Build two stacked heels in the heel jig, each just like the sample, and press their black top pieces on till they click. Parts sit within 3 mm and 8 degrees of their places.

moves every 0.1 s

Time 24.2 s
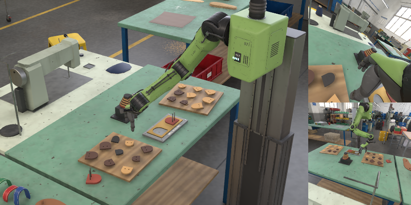C530 R465799720496599509473490596070t515504625i524589626m506589625r490540566e528736739

B557499482
B550499484
R501499501500500500500 B542499488
B531499491
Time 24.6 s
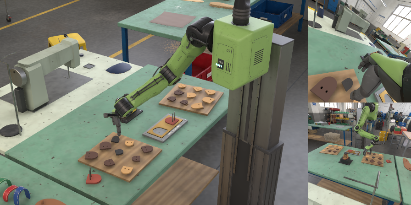C530 R451799711496599510478490597070t515504625i524589626m506589625r490540566e515736727

B520500495
B509500498
B500500495
B494500486
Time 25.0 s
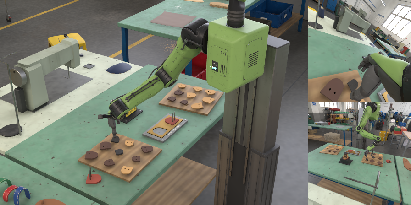C530 R447799709497599510479490597070t515504625i524589626m506589625r490540566e512736725

B491500475
R501500501 B487500464
B484500454
R501500501 B481501444
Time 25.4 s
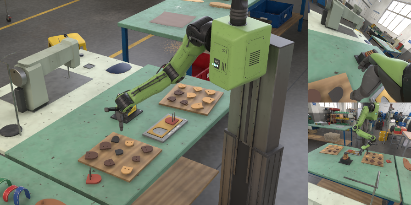C530 R457799726498599510489490599070t515504625i524589626m506589625r490540566e522736735

B478501436
R502500501 B475501431
B474501427
B473502421
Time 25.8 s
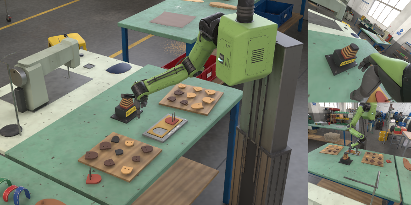C530 R481800756499599510509490599070t515504625i524589626m506589625r490540566e546736751

R501499500 B472502418
B472502419
R501499500 B472502421
B473502423
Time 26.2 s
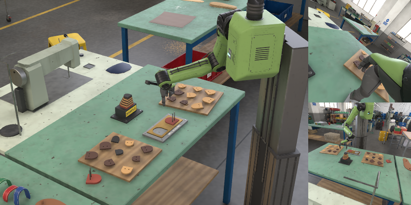C530 R517800785502599510532490594070t515504625i524589626m506589625r490540566e579736765

B475502428
B477502434
B479501442
B482501450
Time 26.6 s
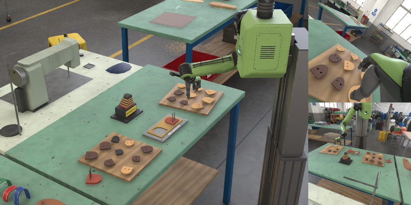C530 R551800801504599510551490586070t515504625i524589626m506589625r490540566e608736769

B485501459
R498499500 B489501469
B493500481
R498500499 B497500491
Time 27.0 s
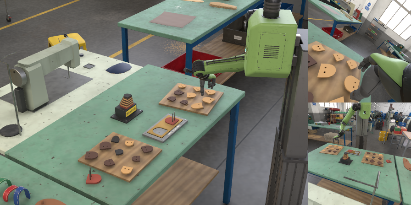C530 R569799807505599509559490580070t515504625i524589626m506589625r490540566e622736769

R498500499
hold
hold
hold
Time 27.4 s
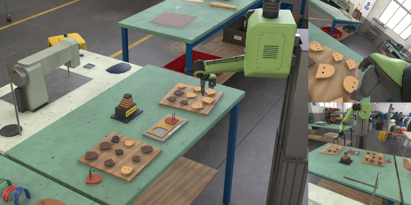C530 R569799807505599509559490580070t515504625i524589626m506589625r490540566e622736769

R507516503500500502500
R512530506499500504500
R510523504
hold
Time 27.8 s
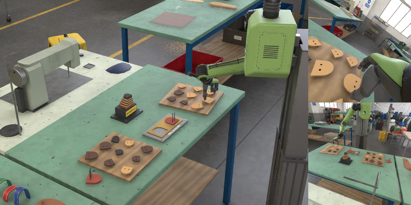C530 R572808809502600508560493580070t515504625i524589626m506589625r490540566e624737768

hold
hold
hold
R500509500499500502500
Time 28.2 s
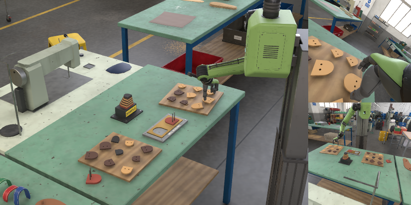C530 R572808809501600508560493580070t515504625i524589626m506589625r490540566e624737768

R500518501498500503500
R500519500497500501500
R499514500
R499507500499501500500
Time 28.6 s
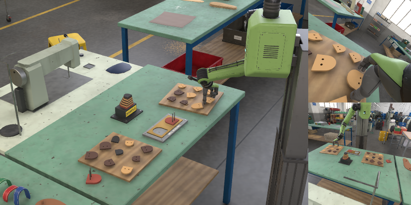C530 R572815809499600505560497580070t515504625i524589626m506589625r490540566e623739765

hold
R500500499500500500500
hold
R500500500t500503500i500497500m500496500
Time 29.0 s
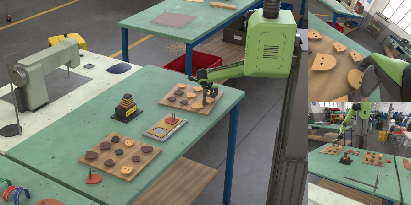C530 R572815809500600504560497580070t515504625i524589626m506589625r490540566e622739765

Rt500504500i500496500m500495500
R500499501t500504500i500496500m500495500
Rt500504500i500496500m500495500
Rt500504500i500496500m500495500
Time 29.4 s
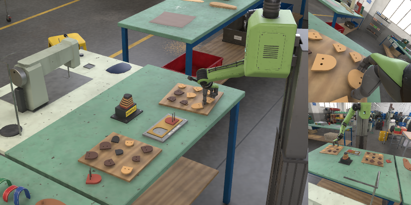C530 R572815809500600505560497580061t515508625i524585626m506583626r490540566e622739765

Rt500504500i500496500m500495500
Rt500504500i500495500m500495500
Rt500499500i500495500m500499500
Ri500495500
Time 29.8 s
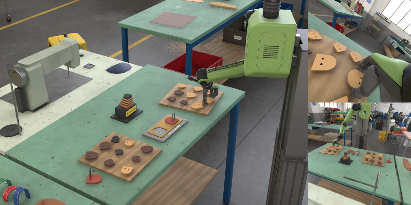C530 R572815809500600505560497580055t515510625i524580626m506579626r490540566e622739765

Rt500507500i499498500m500496499
Rt501521498i499493499m500491498r500500498
Rt502532494i499488498m500486496r500500497
R500498500t503533493i499485497m499484496r500500497
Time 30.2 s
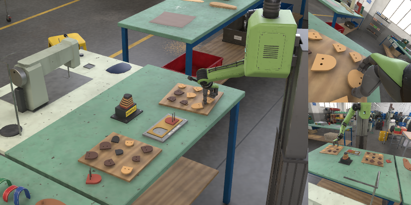C530 R572815809500600505560497580052t515512625i524579626m507579625r490540564e622739765

R500484499502500499500t503533492i499483497m499482495r500500497
R500472499504499498500r500500497
R500479499
R500492499i498483497r500501497
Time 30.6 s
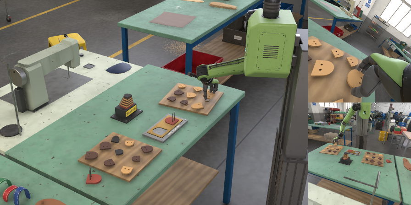C530 R572807809501600508559493580051t515513624i524578626m506578625r490540560e625737768

hold
hold
Rr500501498
B497500507
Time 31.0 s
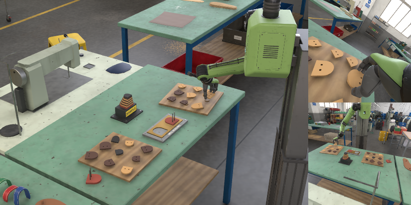C530 R572807809501600508559492580051t515513624i524578626m506578625r490541558e625737768

B492500521
Rt502533493r500501499 B486500536
R500499499 B480499549
B476499560
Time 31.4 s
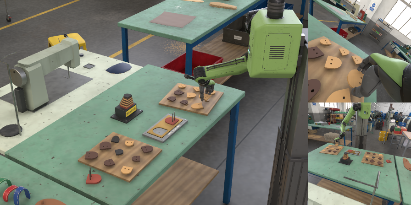C530 R564807803501600508551493586051t515512624i524578626m506578625r490543556e621737767

B473498568
B472498572
R499500500 B471498572
B472498570
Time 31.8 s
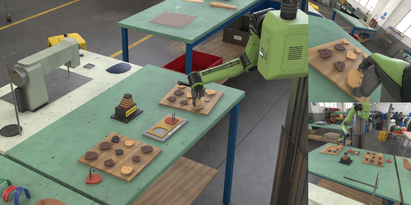C530 R551807787499600508532493594051t515512624i524578626m506578625r490543556e613737765

B474498566
B477499557
R500500500 B481499545
B487499533
